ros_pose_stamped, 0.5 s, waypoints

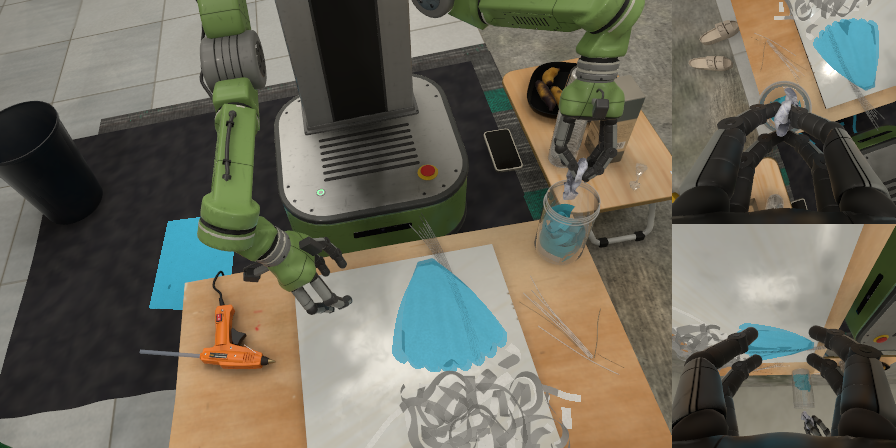R 500 -109 129, 0 47 -88, -100 1 0, 56, tips 18 -36 146, 18 36 147, -18 36 147, -18 -36 146. L 405 330 200, 45 -16 -88, -34 -94 0, 0, tips 18 3 147, 18 -9 147, -18 -4 147, -18 4 147. Camera 986 -40 949, -60 -5 -80, 12 98 -15
right_pose: {position: {x: 0.4999, y: -0.1095, z: 0.1288}, orientation: {x: -0.684, y: 0.688, z: 0.170, w: 0.170}}
right_gripper: {position: 0.0560}
right_thumb: {thumb_x: 0.0184, thumb_y: -0.0362, thumb_z: 0.1464}
right_index: {index_x: 0.0184, index_y: 0.0358, index_z: 0.1467}
right_middle: {middle_x: -0.0184, middle_y: 0.0355, middle_z: 0.1465}
right_ring: {ring_x: -0.0184, ring_y: -0.0355, ring_z: 0.1463}
left_pose: {position: {x: 0.4049, y: 0.3300, z: 0.1999}, orientation: {x: 0.955, y: -0.167, z: 0.243, w: 0.042}}
left_gripper: {position: 0.0000}
left_thumb: {thumb_x: 0.0177, thumb_y: 0.0029, thumb_z: 0.1468}
left_index: {index_x: 0.0184, index_y: -0.0093, index_z: 0.1472}
left_middle: {middle_x: -0.0184, middle_y: -0.0044, middle_z: 0.1472}
left_ring: {ring_x: -0.0184, ring_y: 0.0044, ring_z: 0.1472}

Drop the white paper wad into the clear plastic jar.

right_pose: {position: {x: 0.5000, y: -0.1094, z: 0.1287}, orientation: {x: -0.684, y: 0.688, z: 0.170, w: 0.170}}
right_gripper: {position: 0.0566}
right_thumb: {thumb_x: 0.0184, thumb_y: -0.0364, thumb_z: 0.1464}
right_index: {index_x: 0.0184, index_y: 0.0363, index_z: 0.1467}
right_middle: {middle_x: -0.0184, middle_y: 0.0359, middle_z: 0.1466}
right_ring: {ring_x: -0.0184, ring_y: -0.0359, ring_z: 0.1463}
left_pose: {position: {x: 0.4072, y: 0.3311, z: 0.1795}, orientation: {x: 0.958, y: -0.168, z: 0.229, w: 0.040}}
left_gripper: {position: 0.0138}
left_thumb: {thumb_x: 0.0188, thumb_y: 0.0258, thumb_z: 0.1466}
left_index: {index_x: 0.0184, index_y: -0.0256, index_z: 0.1463}
left_middle: {middle_x: -0.0184, middle_y: -0.0255, middle_z: 0.1462}
left_ring: {ring_x: -0.0184, ring_y: 0.0255, ring_z: 0.1462}
